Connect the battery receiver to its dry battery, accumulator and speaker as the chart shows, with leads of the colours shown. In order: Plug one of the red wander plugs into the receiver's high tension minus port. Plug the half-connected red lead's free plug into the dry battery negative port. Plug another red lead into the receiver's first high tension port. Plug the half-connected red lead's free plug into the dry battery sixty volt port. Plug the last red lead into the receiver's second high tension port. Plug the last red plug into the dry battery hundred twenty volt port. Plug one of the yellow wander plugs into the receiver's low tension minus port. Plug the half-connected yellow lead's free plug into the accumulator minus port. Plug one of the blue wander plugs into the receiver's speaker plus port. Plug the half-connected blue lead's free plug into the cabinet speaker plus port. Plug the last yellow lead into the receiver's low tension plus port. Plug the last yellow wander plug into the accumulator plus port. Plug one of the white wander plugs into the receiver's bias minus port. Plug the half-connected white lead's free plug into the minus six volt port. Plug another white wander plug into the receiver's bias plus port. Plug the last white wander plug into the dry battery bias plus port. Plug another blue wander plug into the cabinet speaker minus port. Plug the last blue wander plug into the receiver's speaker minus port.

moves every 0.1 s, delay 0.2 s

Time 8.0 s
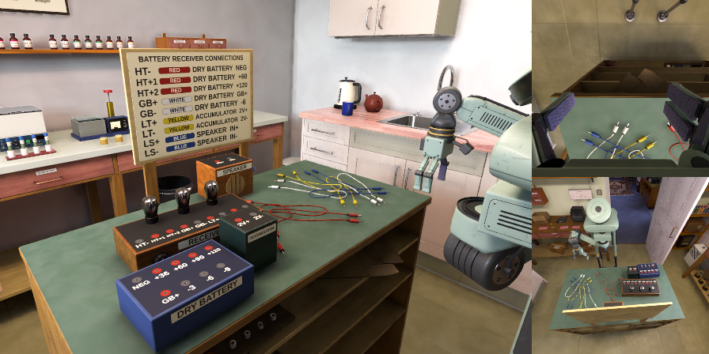C520 R622591486500600500427500431120e692565441

hold
R500497500
R500491500e500491500
R500483500e500482500
R500477500e500477500
R500475500e499477500
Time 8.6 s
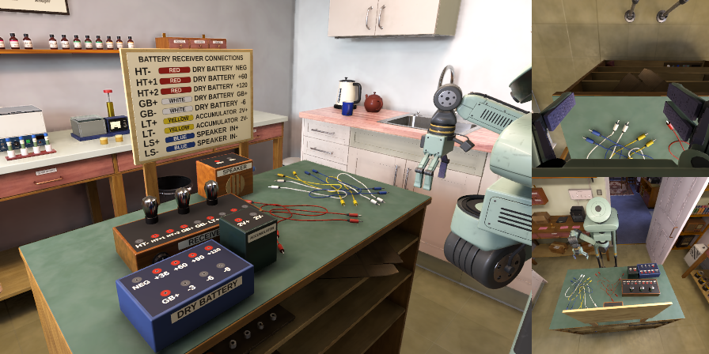C520 R622586486500600500427500431120e692560441

R500476500e499478500
R500479500e500480500
R500484500e501482500
R500490500e502486500
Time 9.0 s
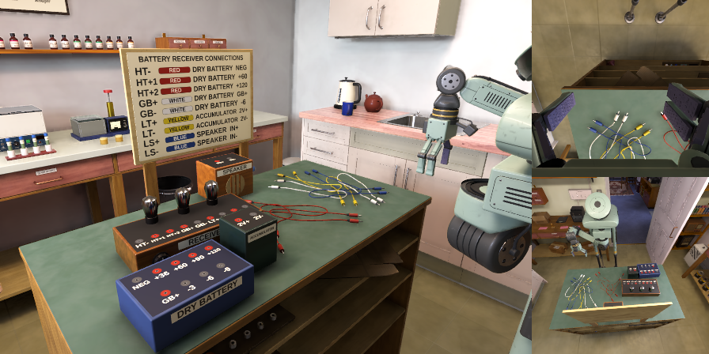C520 R622576486500600500427500431120e692551441

hold
hold
hold
hold
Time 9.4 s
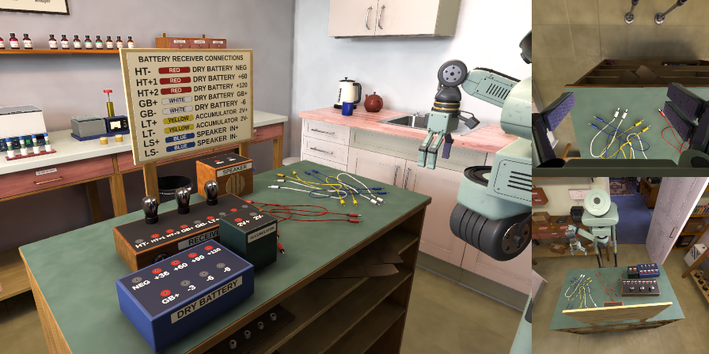C520 R622574486500600500427500431120e692547441

hold
R491497499500502500500
R481494498500504501500e491496514
R471493497500505501500e486497524
R463494497500506501460e481495530
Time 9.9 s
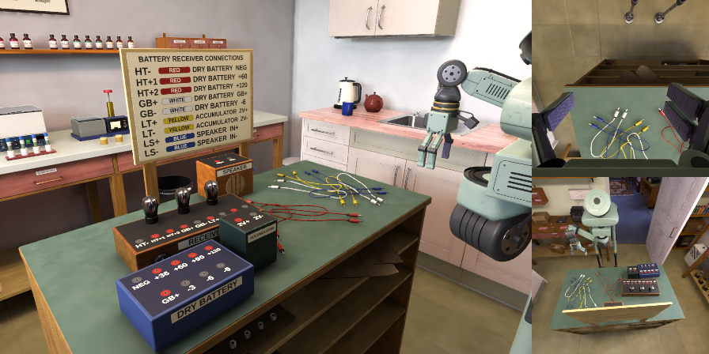C520 R620572486500600500426500433120e691546443

R456495496500507501460e476494534
R451497495500508501460e471495537
R449498495500509502460e466500542
R449498496499509502460e464502541
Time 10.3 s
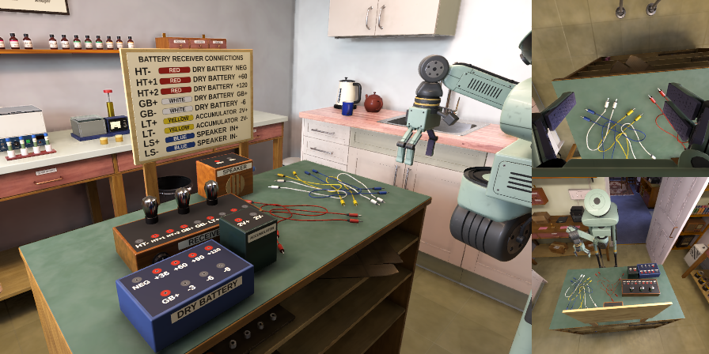C520 R600570484499600500419499442110e680544458

R449499496499509502460e461499536
R451500495500508502460e463495527
R457501496500507502460e466495521
R465501497500506502460e472496516
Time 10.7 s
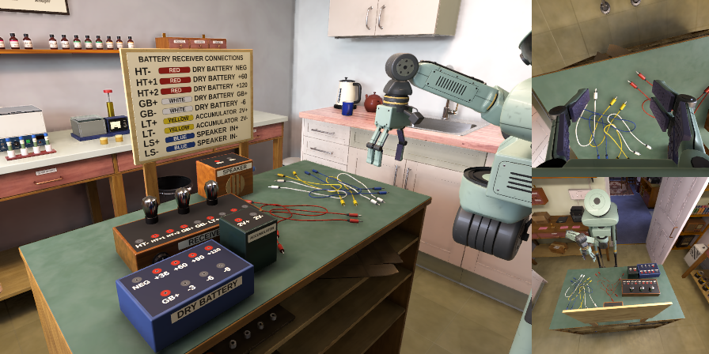C520 R580570482497600499412497452079e663542474

R473501498500505502460
R480501498500503501500
R490501499
R497500500500501501500
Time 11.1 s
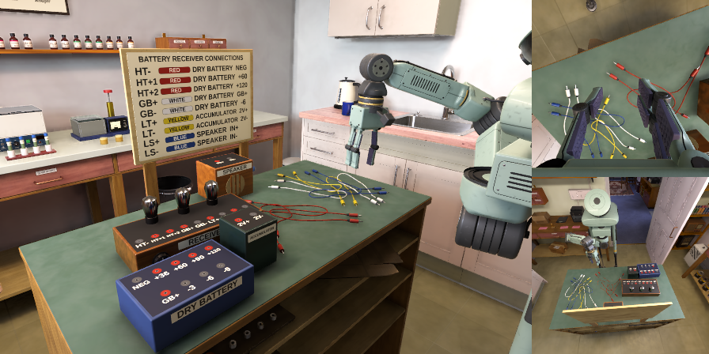C520 R566570480495600500408496460042e653540479

hold
hold
R500500500
Re497508506
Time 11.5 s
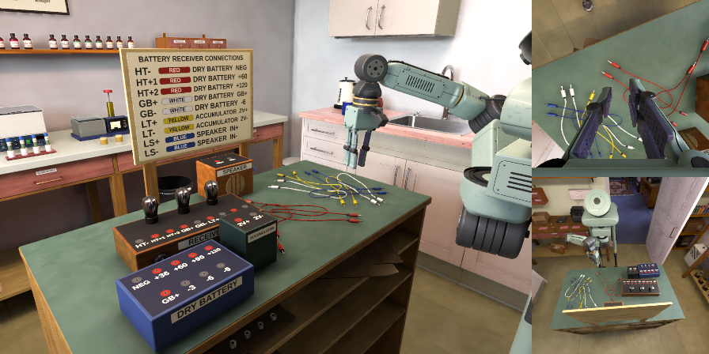C520 R564570480495600499408495461025e652540479

Re494513510
hold
hold
hold
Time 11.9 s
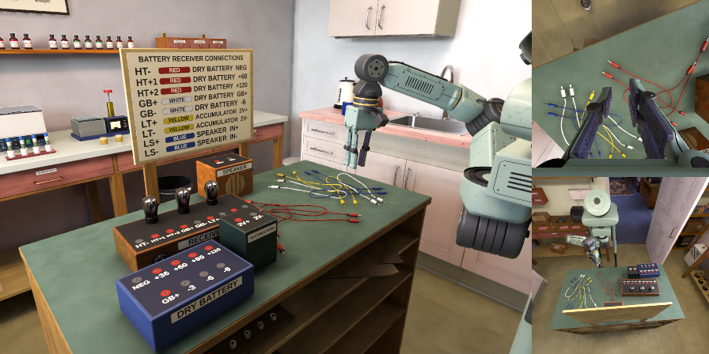C520 R564570480495600499408495461025e651543481

B501498500
B506492500
B513483500
B520474500
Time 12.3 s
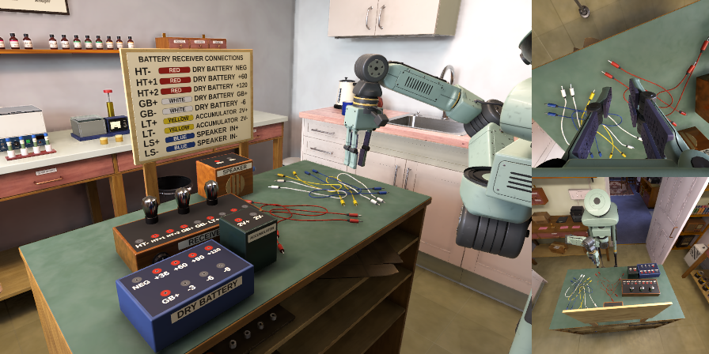C520 R565570483495600500408495461025e651543483

B523469500
B522470501
B519475501
B512484500
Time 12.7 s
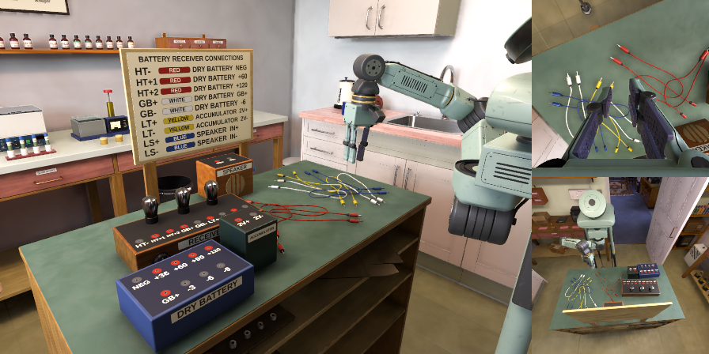C520 R567570497495600500408495461025e654543498

hold
hold
hold
hold
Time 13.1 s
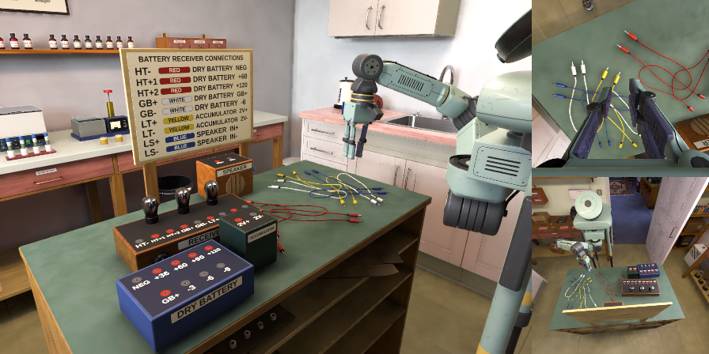C520 R568570502495600500408495461025e655543503

hold
hold
R498500500
R491501499500502500500
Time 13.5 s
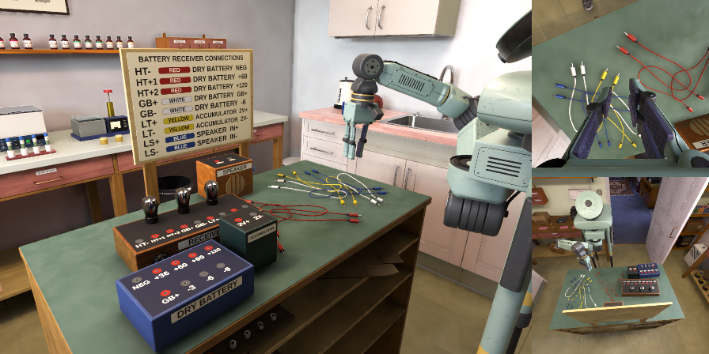C520 R568570502495600500408495461025e655543503

R481502498500503500500
R470503497500505501500
R462504497500506501500
R455505496500508501500
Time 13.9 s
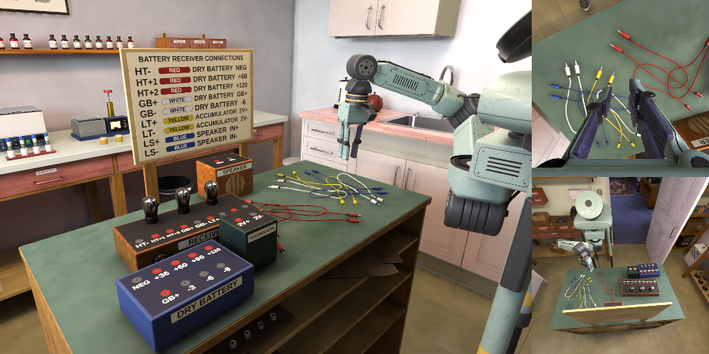C520 R560571501494600500406495465025e648541504

R451507495499509502500e456501512
R449508495499509502500e454506512
R449510496499509502500e452509510
R450510496500509502500e452512508
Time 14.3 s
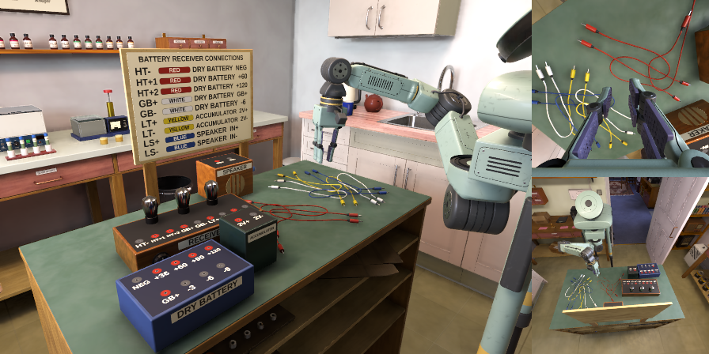C520 R539574499493600499403493477025e629540509

R451511495500508502500
R457511496500507502500
R465510497500506502500
R474509498500505502500
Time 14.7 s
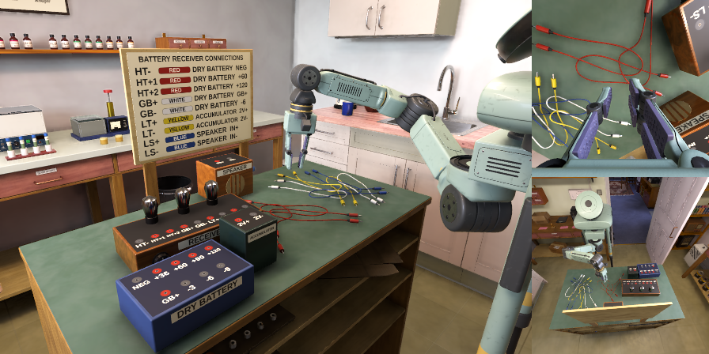C520 R517579497491600500401491490025e610543510

R482509499500504502500
R491505500500502501500
hold
R500500500
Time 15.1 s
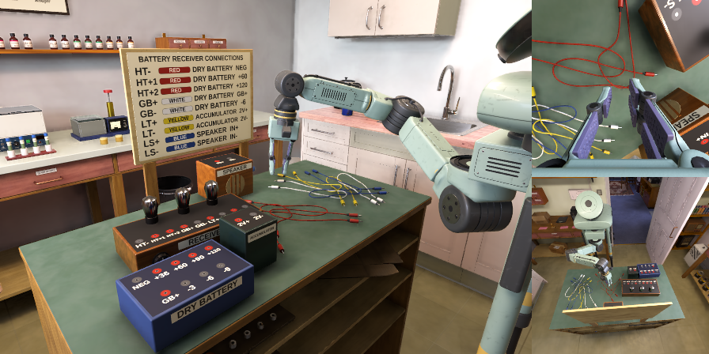C520 R510582497490600500401490495025e603544510

R500500500
R500500498500500500504
R500499491500499500500
R501499482500497500500e499496498
R501501472500494500500e498496498
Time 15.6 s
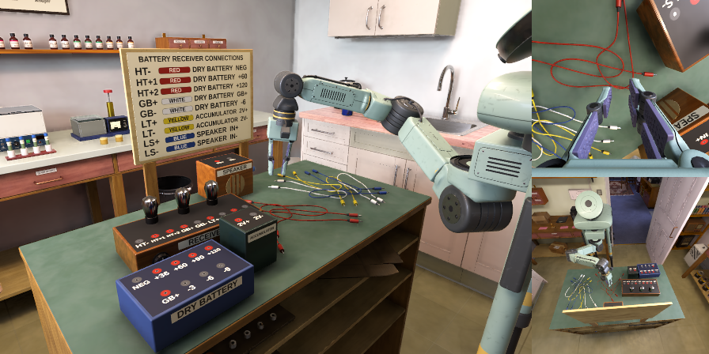C520 R510582496490599500401490495029e602544509

R501504464500493500500e494500499
R501509457500492500500e487513503
R501512453499492500500e484515503
R501515453499491500500
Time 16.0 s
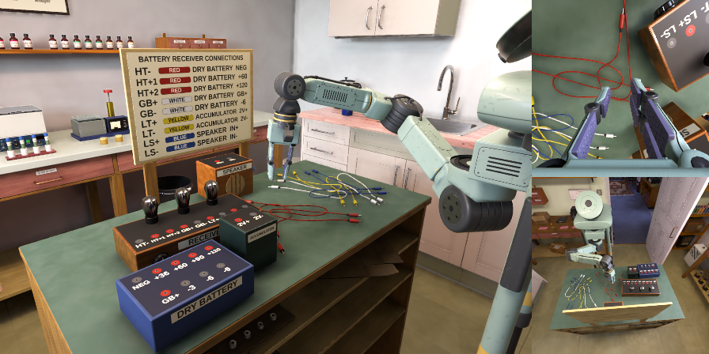C520 R510583483490599499401490486029e599545509

R501516455500491500500
R501518454500491500500
R501519457499492500500
R501520464499493500500
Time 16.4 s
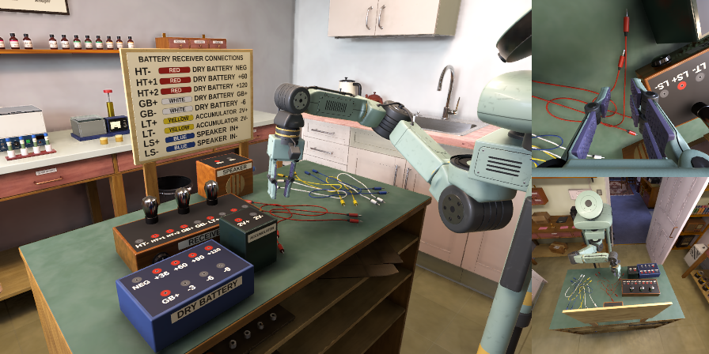C520 R511591460490599498405490472029e592548509

R501519472499494500500e487504496
R501518482500495500500
R500515490500497500500
R500508495
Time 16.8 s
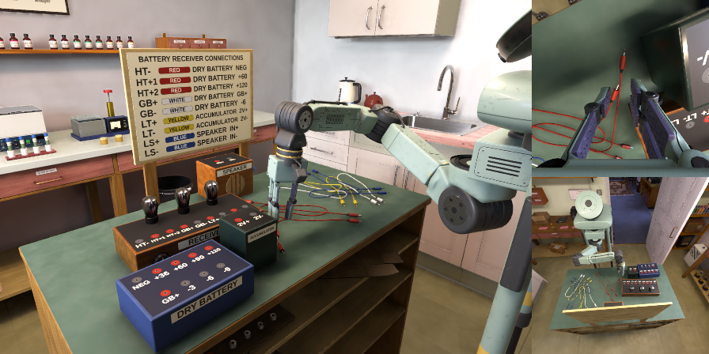C520 R512599447490599497408490463029e586550507

R500502499
hold
hold
R497512497499499500490
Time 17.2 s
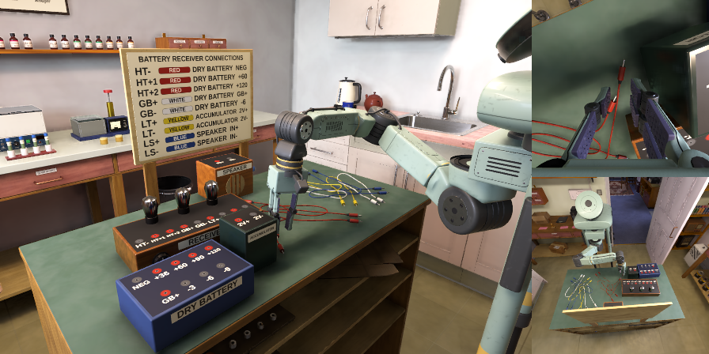C520 R512601446490599496408490462029e585552507

R495523494
R496525495
R499519499
R501511500
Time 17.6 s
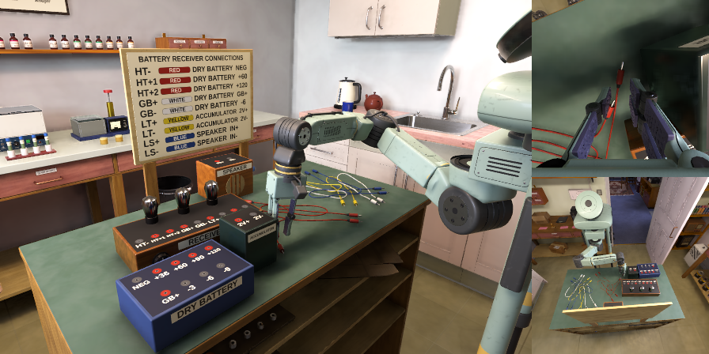C520 R510608444490599495408489461021e583555507

hold
hold
hold
R500501500
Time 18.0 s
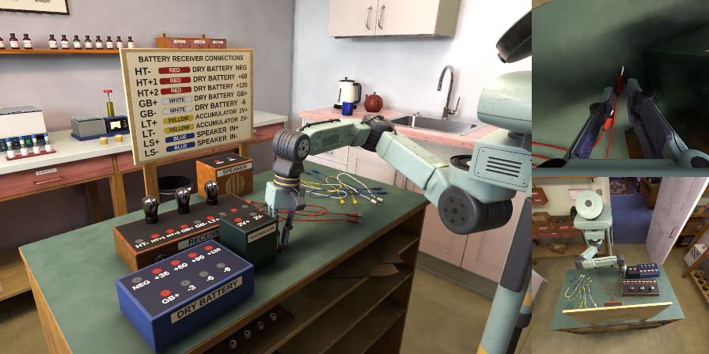C520 R510612444490599495408489461019e583557508

R500503500e500498499
R500505500e500498499
R500505501
R500504501
R500500500
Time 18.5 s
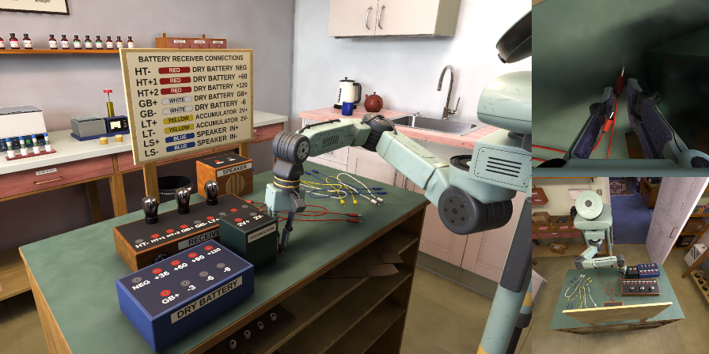C520 R510613444490599495408489461019e583557508

hold
hold
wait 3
R501501501502498497500
R502501501503497494500
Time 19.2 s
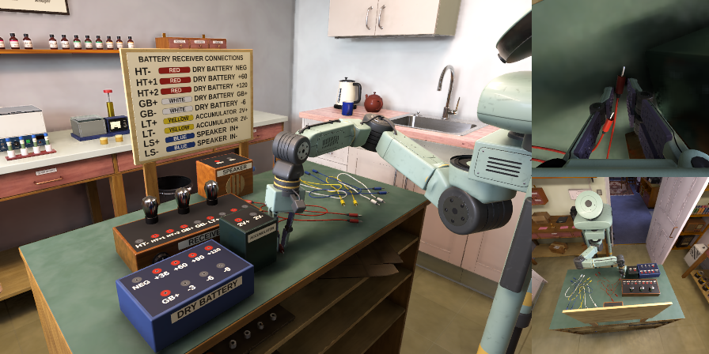C520 R510613444490599495408489461019e583557508

R502501501503498493500
R502501501503498494500
hold
R501500500
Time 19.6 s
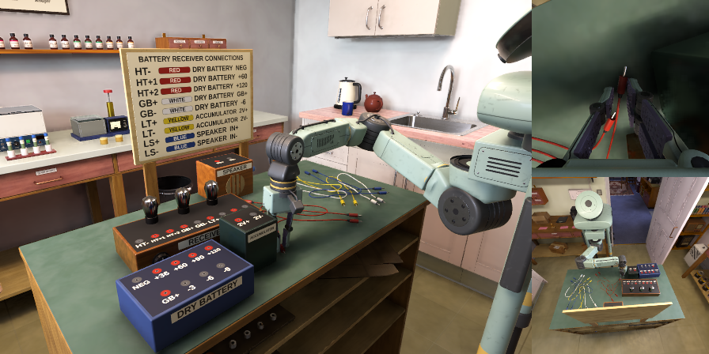C520 R511614445500600500410500457019e579555505

hold
R500500500500500500481
hold
hold
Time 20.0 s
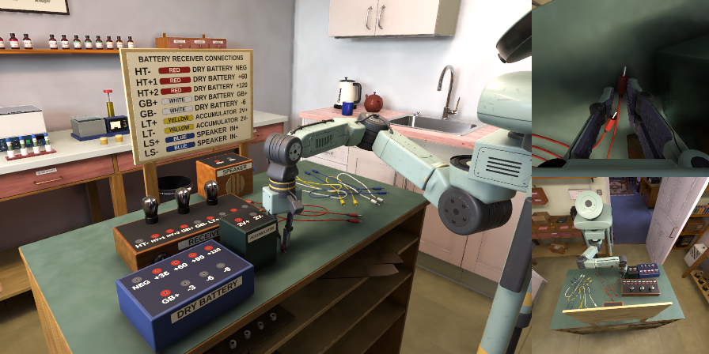C520 R511614445500600500410500457019e578555505

hold
hold
hold
hold
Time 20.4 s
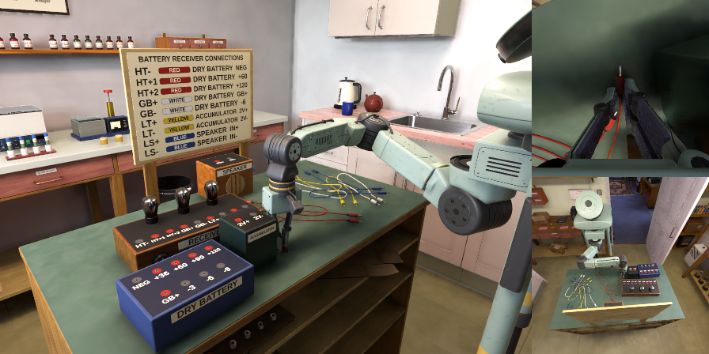C520 R511614445500600500410500457010e578555505

hold
R501488501500499501500
R501474503501498502500
R503461509502495505500e515482501
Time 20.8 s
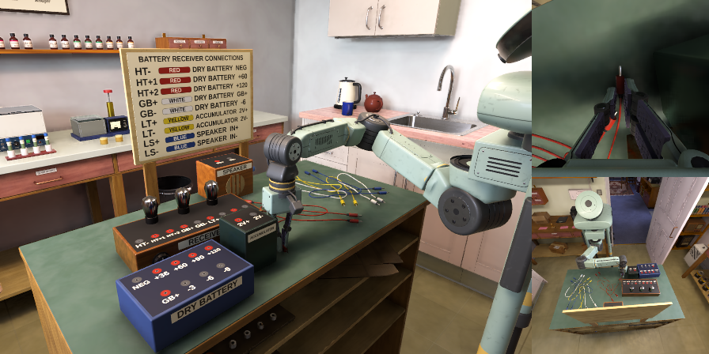C520 R511610445499600500410499456010e579555505

R505452515504491508500e524479503
R507445519505488511500e529480504
R507441521506487511500e530482503
R507440522507488511500
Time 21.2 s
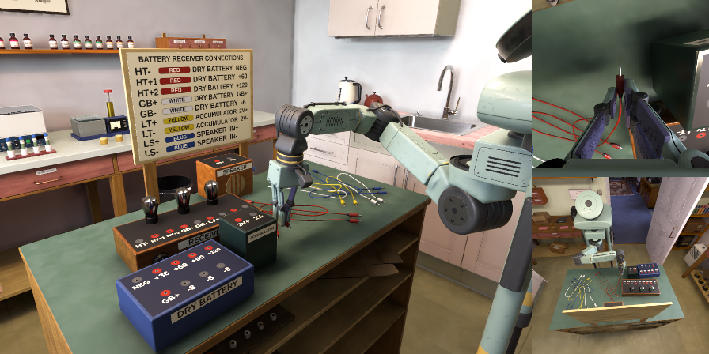C520 R513591451487599504417491446010e589547506

R507440523509488512500
R508438524512488516500
R508438523514488521500e536492504
R509438523517488525500e540497506
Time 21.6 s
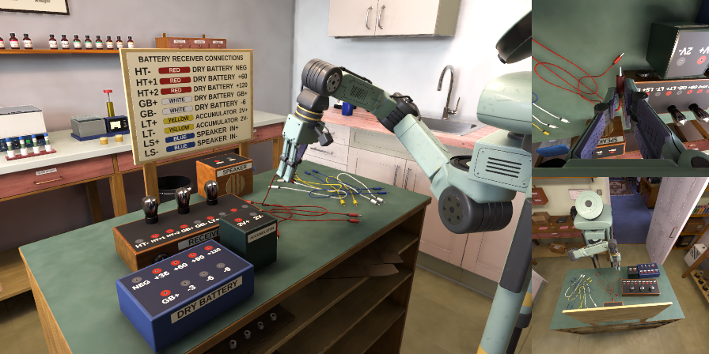C520 R516565460466593513431484430010e601541508

R509438524519488527500e539505507
R508438524521489528500e537512508
R508438525522491529500e533517508
R508438525523493528500e530519508
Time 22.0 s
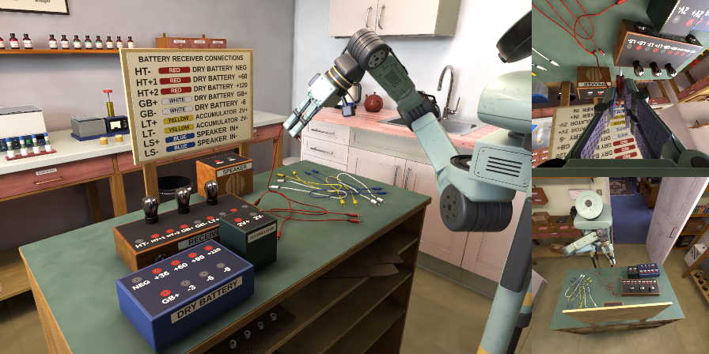C520 R520537471430567526452483414010e618542510

R508436526524494529500e526523508
R507436526522496527500e519523507
R506437525518498524500e511517505
R505437524511499516500e503503501
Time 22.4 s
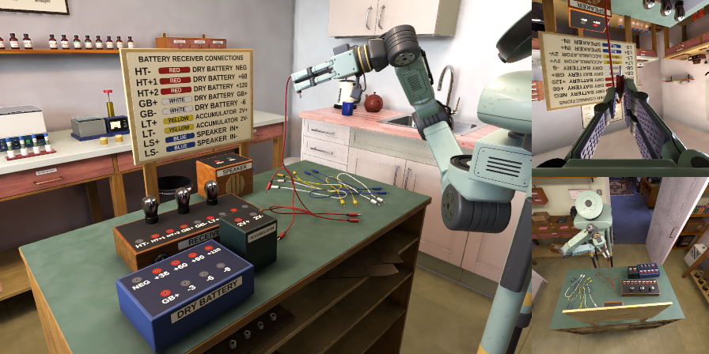C520 R524507483408519534465498406010e629551513

R506437524504500508500e498486495
R508437522501500504500e495476491
R511440516e495472488
R518451502
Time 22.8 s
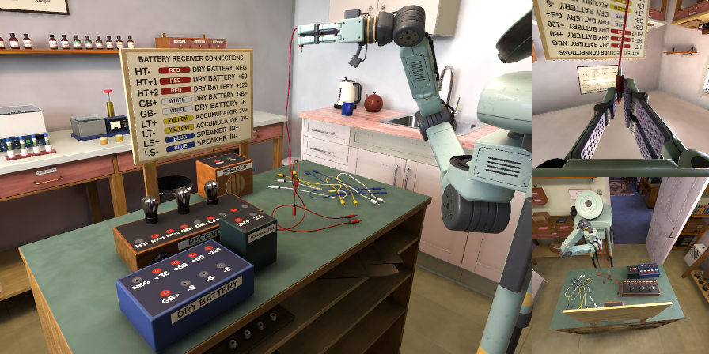C520 R528479492406506534466500406010e629546512

R526465487
R528480478
R526491475
R524500473e513493494
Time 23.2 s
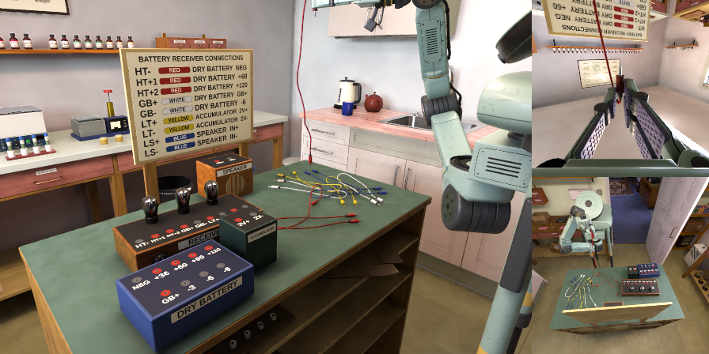C520 R537466488406505534466500406010e630536507

R524506472
R524514471
R523523471
R514538472
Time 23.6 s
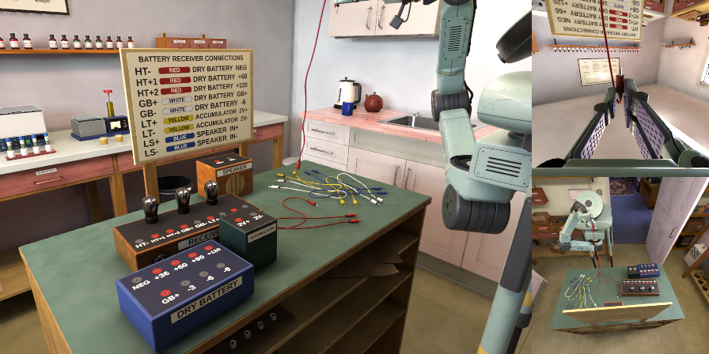C520 R549470474406505535465500406010e635535505

R503550473e509515506
R485549477
R470544480
R458540481499500497500
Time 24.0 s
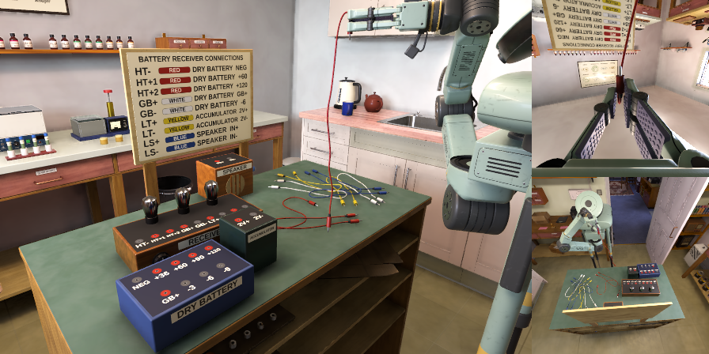C520 R548490463406505535465500406010e638540507

R451537482498500495500
R447536482497499492500e459485497
R447534483497499491500e435495501
R447533483496500491500e423503499
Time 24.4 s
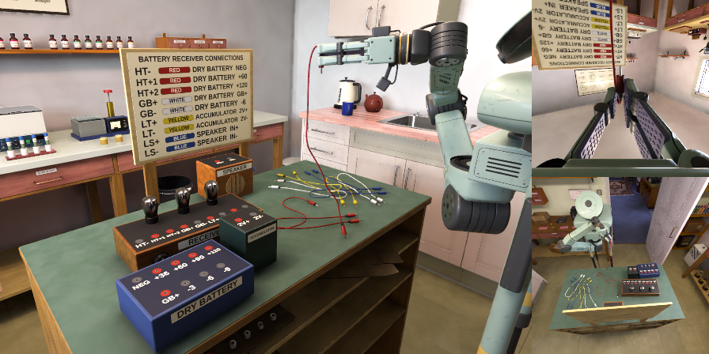C520 R526506455407514535465500406010e626535506

R446535481496500490500e423508494
R446534481497500490500e438505489
R447533482497500490500e443508486
R448533483496500491500e447510484
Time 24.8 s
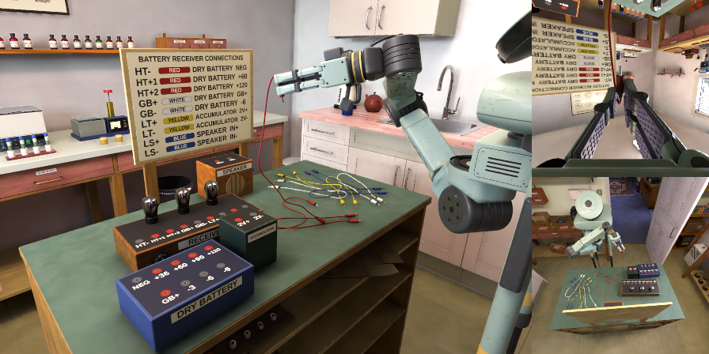C520 R506520448410527534465500406010e595537504

R447534483496499491500e454510482
R446534483496499490500e450518480
R447533482496499490500e452518477
R446534482497500491500
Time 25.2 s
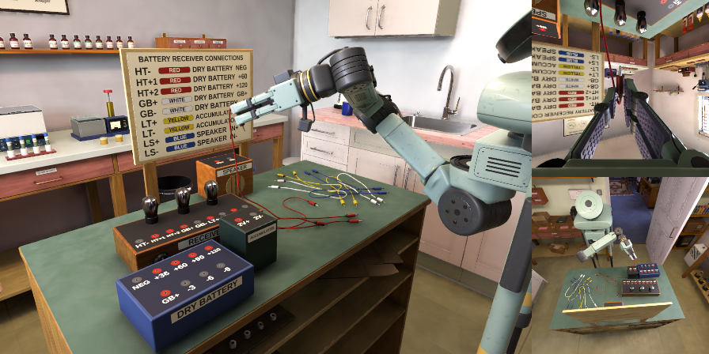C520 R480536439416545531465500406010e573542496

R447533483497500492500
R447534483496499491500
R447534484496499491500e468512469
R447534484496500491500e469512465
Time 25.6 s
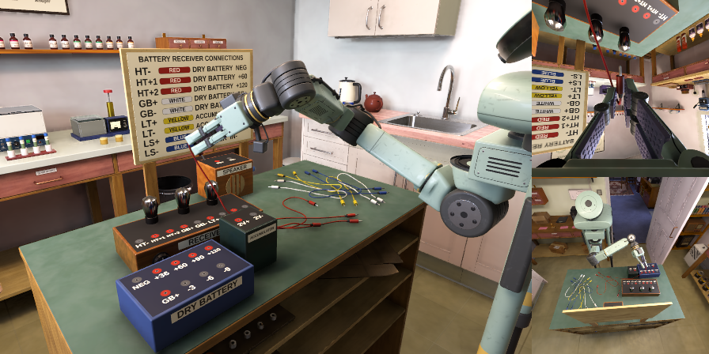C520 R456551431423558528465500406010e555548483

R448535484496500491500e469514462
R451539485497499493500e472518464
R456542486498499496507e478520469
R467543490
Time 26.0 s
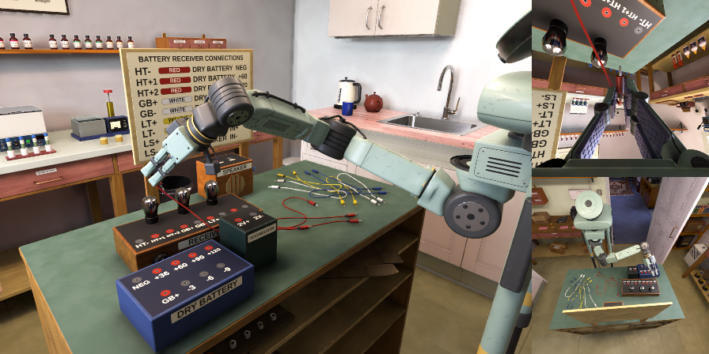C520 R437565425431567526465500406010e542554466

R479542494500500500500
R488536498
R494526500
R499514501
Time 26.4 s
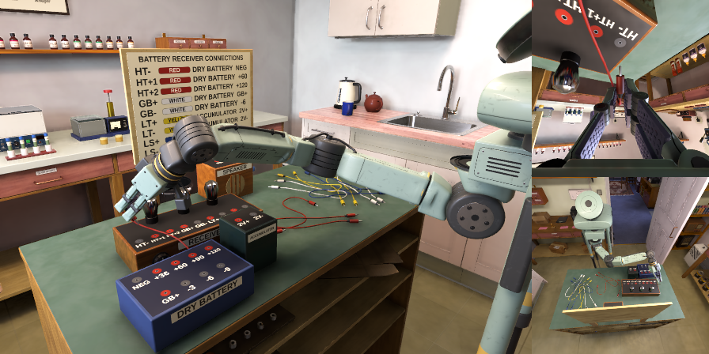C520 R426583421432568526465500406011e537563460

hold
R500500500
hold
R500501500500500501500
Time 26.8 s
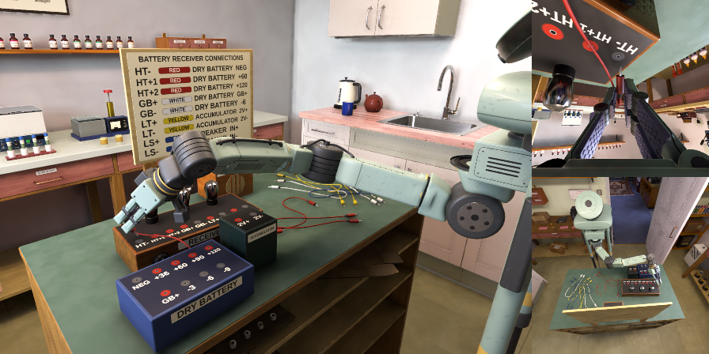C520 R426587421432568525465500406011e536565461

R500501502502500505500
R501503503504500509500e505502513
R502505501504500512500
R503506500504500511500
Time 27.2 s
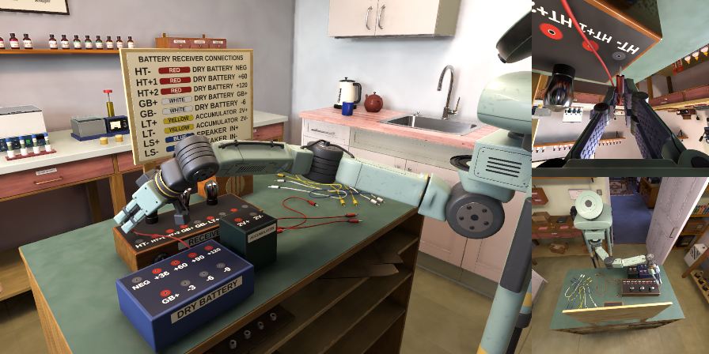C520 R426588422425560528465500406011e537566464

R503506499503500506500
R502505499501500502500
R502504499
R503503499
